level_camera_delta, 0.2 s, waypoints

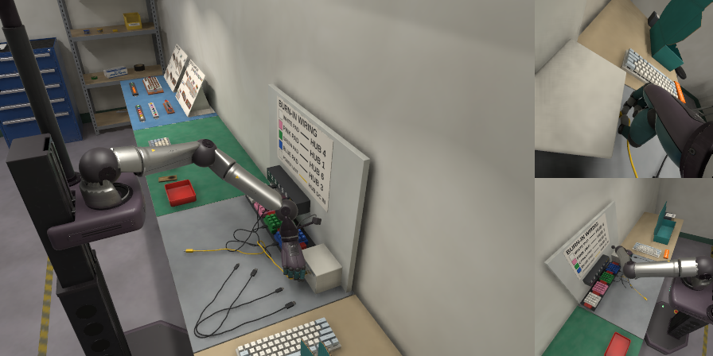R 83 1003 924, -1 100 0, 19 0 -98, 0, tips 15 39 107, 19 52 109, 7 45 62, -10 43 56, -22 41 51. Base. Camera 1838, -1 54 84, 100 2 0

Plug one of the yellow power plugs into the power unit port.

R498499500500500500501t505519487i504481485m500500500r500500500l501500501 B500500500
